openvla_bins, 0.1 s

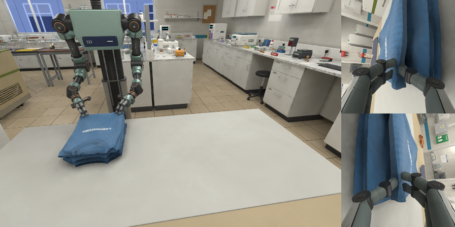R -532 14 1043, 61 68 -41, 5 -56 -83, 4, tips 0 -8 144, 12 13 147, -12 13 146. L -331 -2 1067, -38 76 -53, -5 56 83, 2, tips 0 8 143, 12 -10 146, -12 -11 146. Base. Camera 1412, -1 -88 -48

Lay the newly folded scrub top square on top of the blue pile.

128 126 130 124 129 126 0 128 128 128 128 128 128 128 128 128 128 126 129 125 128 127 0 128 128 128 128 128 128 128 128 128 128 128 128
